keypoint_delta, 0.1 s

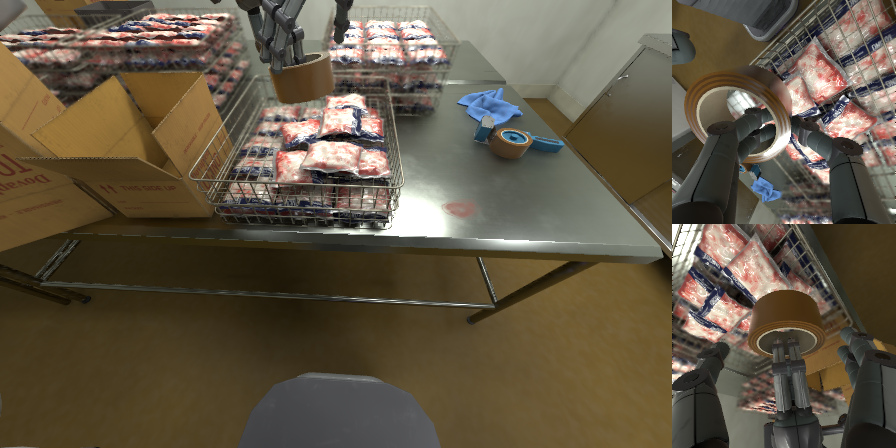R -43 110 421, -28 92 26, -68 0 -73, 124, tips 0 -71 146, 12 70 147, -12 70 147. L -91 157 464, 27 95 -14, -70 29 65, 10, tips 0 13 145, 12 -13 146, -12 -15 146. Camera 484, -1 80 59, 100 1 0

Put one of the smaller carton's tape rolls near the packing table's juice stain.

R500499499497501496503501503t500500500i500500500m500500500 L498500500508498493494504506t500479490i500518492m500516493
